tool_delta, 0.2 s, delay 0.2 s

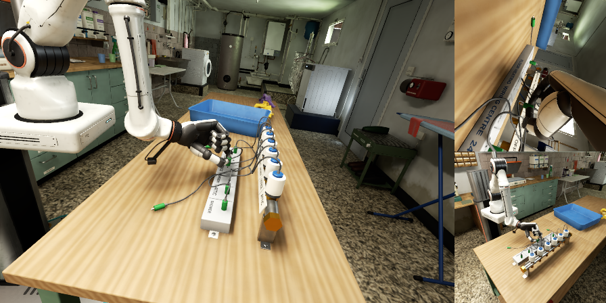R 54 328 646, 88 38 -28, 32 -3 95, 0, tips 25 53 154, 26 81 156, 9 64 88, -14 62 78, -32 60 71. Base. Camera 421, 5 42 91, 99 -12 0

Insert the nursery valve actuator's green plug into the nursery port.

R505499502500500499501t501507497i501493497m500500501r500499500l500500500 B500500500
